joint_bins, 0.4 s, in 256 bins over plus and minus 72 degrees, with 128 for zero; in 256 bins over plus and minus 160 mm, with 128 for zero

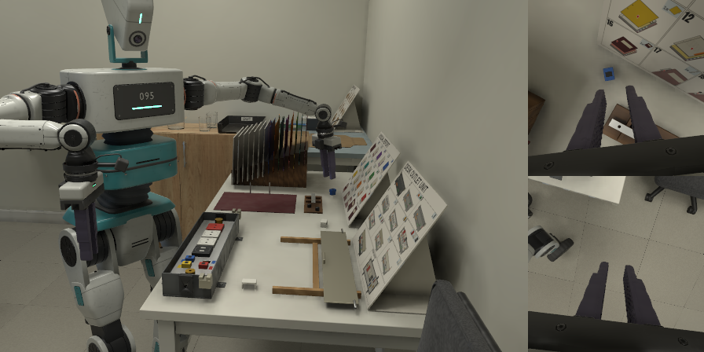R joints 80 74 -84 121 -94 88 5, 374 -326 148, 0 0 -100, 67 -74 0, 23. L joints 85 97 -104 65 92 -66 -138, 276 767 93, 5 16 -99, 96 -29 1, 30. Torso joints 390. Base. Camera 1283 -777 579, -64 72 -26, 75 66 1

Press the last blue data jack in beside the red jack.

128 128 128 128 128 128 128 45 120 117 118 106 148 139 114 59 128 128 128 128
